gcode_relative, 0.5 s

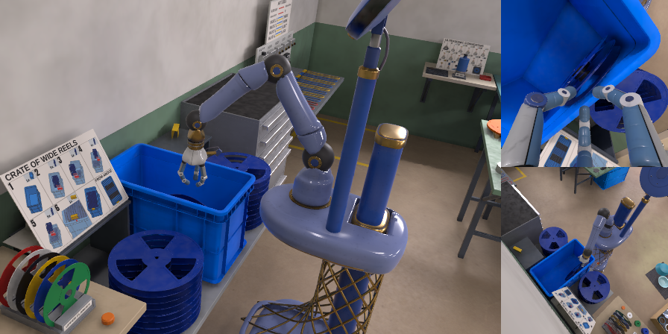R 486 111 429, 3 -6 -100, -22 97 -6, 30, tips 0 -23 147, 20 11 146, -20 11 146. Base. Camera -183 1425 1293, 29 -83 -47, -92 -37 10

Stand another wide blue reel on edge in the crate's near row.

G91 G1 X-62.2 Y98.3 Z7.3 A-18.6 B-5.0 C22.1 S30.1
